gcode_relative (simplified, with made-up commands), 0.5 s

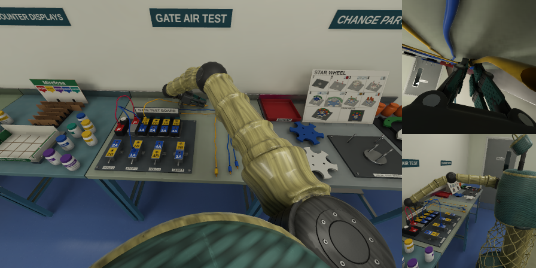R 892 -501 33, -40 -81 -43, 90 -45 0, 14. Base. Head -30 46. Camera 120 -41 669, 60 -35 -72, -50 -87 0

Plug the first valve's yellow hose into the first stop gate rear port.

G91 G1 X-6.5 Y15.1 Z46.9 A7.5 B-3.9 C-0.8 S0.0
